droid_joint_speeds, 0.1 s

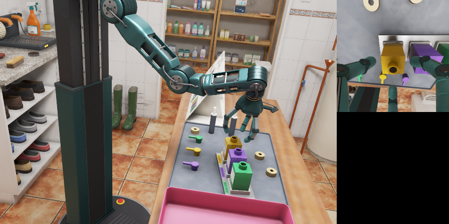R joints -9 45 65 38 -110 112, 560 133 144, -14 -10 -99, 8 -99 9, 71, tips 0 -44 153, 38 22 152, -38 22 153. Torso joints 748. Base. Camera 885 -862 692, -49 76 -44, 82 57 7

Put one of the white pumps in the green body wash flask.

[-0.03, -0.35, 0.84, 0.05, 0.01, 0.08, 0.63, 0.000, 0.048, 0.000, -0.041, -0.025, 0.000, 0.047, -0.026, 0.000, 0.000, 0.000, 0.000, 0.00]
